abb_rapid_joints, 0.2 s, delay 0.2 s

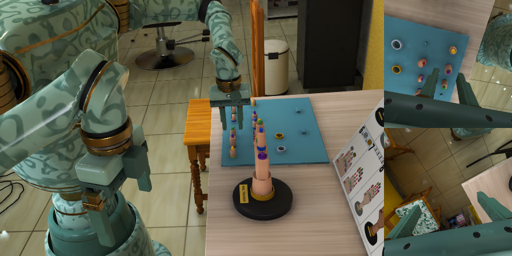R joints 93 69 -64 111 149 -141 97, 440 -362 1045, 0 0 -100, 0 100 0, 110. L joints 86 52 -95 118 -135 95 -35, 427 217 841, 2 -1 -100, -96 -27 -2, 35. Torso joints 281. Base. Camera 741 -744 1463, -36 77 -52, 93 36 -11
T_ROB_R: MoveAbsJ [93.0,68.8,-64.0,110.7,149.3,-140.7,96.6], vmax, fine, tool0;
T_ROB_R: g_MoveTo 110.0;
T_ROB_L: MoveAbsJ [86.0,52.2,-94.9,118.2,-134.6,94.7,-35.3], vmax, fine, tool0;
T_ROB_L: g_MoveTo 34.7;
Set_torso [280.6];
Set_base [0.0,0.0,0.0];

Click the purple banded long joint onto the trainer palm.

T_ROB_R: MoveAbsJ [93.1,68.8,-64.1,110.7,149.3,-140.7,96.6], vmax, fine, tool0;
T_ROB_L: MoveAbsJ [83.4,53.8,-95.8,118.2,-136.3,91.9,-34.9], vmax, fine, tool0;
T_ROB_L: g_MoveTo 35.3;
Set_base [0.0,0.1,0.0];
